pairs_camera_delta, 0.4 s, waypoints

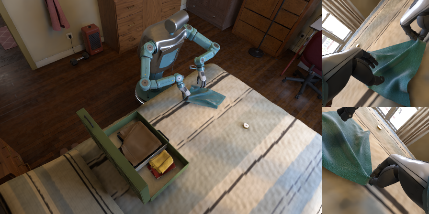R 214 -77 1813, -8 61 79, 74 56 -36, 1, tips 14 37 124, 20 53 126, 4 52 125. L 356 -203 1850, -8 61 79, -48 -71 51, 40, tips 15 -20 124, 21 -75 125, 4 -75 125. Base. Camera 1409, 7 -61 -79

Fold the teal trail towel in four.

R: position x=-27 y=+18 z=-16 rotation rx=-0.4 ry=-0.4 rz=-0.4 grip=-1 thumb thumb_x=+3 thumb_y=+20 thumb_z=-8 index index_x=+0 index_y=-14 index_z=-6 middle middle_x=+0 middle_y=-7 middle_z=-3 | L: position x=+11 y=-27 z=-4 rotation rx=+0.7 ry=-4.4 rz=-6.3 grip=+1 thumb thumb_x=+0 thumb_y=+0 thumb_z=+0 index index_x=+0 index_y=+0 index_z=+0 middle middle_x=+0 middle_y=+0 middle_z=+0 | base forward=+0 left=+0 turn_left=+0.0
